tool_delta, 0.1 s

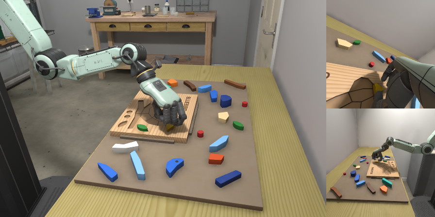R 3 455 744, 3 100 -4, 71 -5 -70, 18, tips 23 30 129, 23 82 130, 8 53 90, -14 48 79. Base. Camera 509, -2 47 88, 100 4 0

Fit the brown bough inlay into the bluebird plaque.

R503498500500500499501t500499500i500500501m500500499r500500499
